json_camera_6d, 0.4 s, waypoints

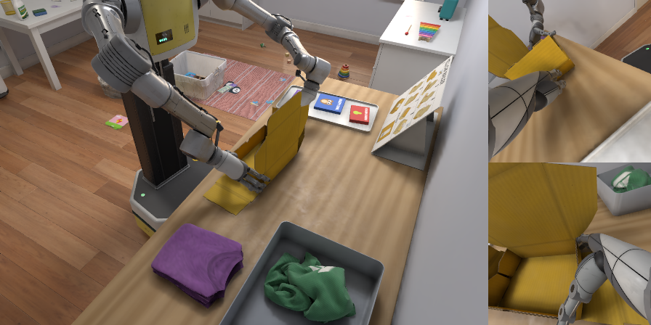R 16 15 1189, 40 5 92, 69 64 -33, 104, tips 6 -40 114, 30 136 120, 5 138 124, -12 144 108. L 218 -168 1429, 0 73 69, 60 -55 58, 37, tips 30 -105 101, 29 -154 106, 5 -162 115, -19 -156 106. Base. Camera 1633, 0 -73 -68
{"right": {"position": [0.016, 0.015, 1.189], "rotation": [0.602, -0.768, -0.220, 0.693, 0.639, -0.335], "gripper": 0.104, "thumb": [0.006, -0.040, 0.114], "index": [0.030, 0.136, 0.120], "middle": [0.005, 0.138, 0.124], "ring": [-0.012, 0.144, 0.108]}, "left": {"position": [0.218, -0.168, 1.429], "rotation": [-0.803, -0.407, 0.435, 0.596, -0.554, 0.582], "gripper": 0.037, "thumb": [0.030, -0.105, 0.101], "index": [0.029, -0.154, 0.106], "middle": [0.005, -0.162, 0.115], "ring": [-0.019, -0.156, 0.106]}, "base": [0.000, 0.000, 0.000]}

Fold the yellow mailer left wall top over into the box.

{"right": {"position": [0.017, 0.017, 1.193], "rotation": [0.586, -0.781, -0.218, 0.700, 0.623, -0.350], "gripper": 0.104, "thumb": [0.007, -0.038, 0.116], "index": [0.030, 0.134, 0.122], "middle": [0.005, 0.137, 0.124], "ring": [-0.012, 0.144, 0.108]}, "left": {"position": [0.200, -0.181, 1.398], "rotation": [-0.798, -0.410, 0.442, 0.602, -0.574, 0.555], "gripper": 0.038, "thumb": [0.031, -0.105, 0.101], "index": [0.029, -0.155, 0.104], "middle": [0.005, -0.166, 0.109], "ring": [-0.019, -0.157, 0.104]}, "base": [0.000, 0.000, 0.000]}
